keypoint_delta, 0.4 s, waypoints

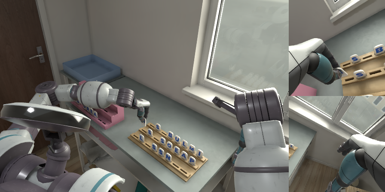R 330 490 468, 0 100 1, 81 -1 58, 119, tips 21 -14 152, 30 130 154, 6 130 155. L 7 800 1017, 6 100 8, -55 10 -83, 0, tips 21 -47 152, 25 -67 156, 8 -55 86. Camera 1738, 1 53 85, 100 -1 0

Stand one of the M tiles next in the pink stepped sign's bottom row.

R500500500t500500500i500500500m500500500 L417454527496501495501501503t502483494i503518493m500500494
